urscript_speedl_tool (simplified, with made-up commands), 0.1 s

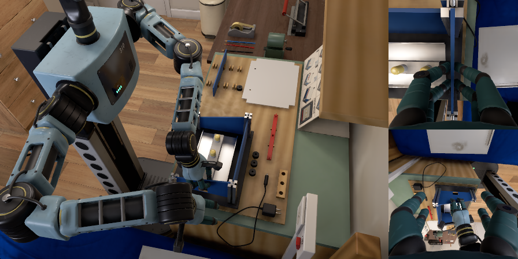R -69 726 297, 6 95 32, -98 0 18, 100, tips 18 -58 131, 19 58 131, -19 58 131, -19 -58 131. L -49 878 455, 20 98 -3, -27 2 -96, 0, tips 19 6 130, 19 -8 131, -19 -8 130, -19 6 130. Base. Camera 1793, -7 79 61, 100 9 0

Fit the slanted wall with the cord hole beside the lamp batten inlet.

right: speedl(in_tool([0.007, -0.002, 0.012, 0.00, 0.00, 0.00]), a=5)
right: rq_move(28)
right: set_thumb([0.000, 0.000, 0.000])
right: set_index([0.000, 0.000, 0.000])
right: set_middle([0.000, 0.000, 0.000])
right: set_ring([0.000, 0.000, 0.000])
left: speedl(in_tool([-0.002, 0.000, 0.011, 0.00, 0.00, 0.00]), a=5)
left: rq_move(255)
left: set_thumb([0.000, 0.000, 0.000])
left: set_index([0.000, 0.000, 0.000])
left: set_middle([0.000, 0.000, 0.000])
left: set_ring([0.000, 0.000, 0.000])
set_base([0.000, 0.000, 0.00])
